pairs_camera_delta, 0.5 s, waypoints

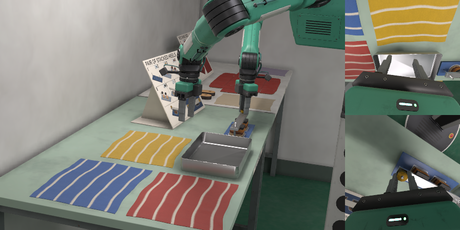R 300 -20 2176, -6 96 27, 38 27 -89, 27. L 47 2 1765, -6 96 27, 46 -21 86, 61. Base. Camera 614, 6 -96 -26

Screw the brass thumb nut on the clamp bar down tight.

R: position x=+0 y=+1 z=+0 rotation rx=-1.2 ry=+18.7 rz=+5.0 grip=-15 | L: position x=+0 y=+0 z=+0
